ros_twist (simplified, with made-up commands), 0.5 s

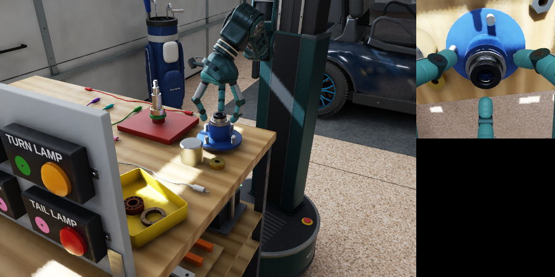R 435 120 933, 0 0 -100, -92 40 0, 70, tips 0 -43 152, 37 21 153, -37 22 153. Base. Camera 1040 665 1308, -63 -61 -49, -70 72 0

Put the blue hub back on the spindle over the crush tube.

twist: {linear: {x: 0.000, y: 0.001, z: -0.058}, angular: {x: 0.00, y: 0.00, z: 0.00}}
gripper: {position: 0.061}
thumb: {thumb_x: 0.000, thumb_y: 0.004, thumb_z: 0.000}
index: {index_x: -0.005, index_y: -0.003, index_z: 0.000}
middle: {middle_x: 0.005, middle_y: -0.003, middle_z: 0.000}
cmd_vel: {linear: {x: 0.000, y: 0.000}, angular: {z: 0.000}}
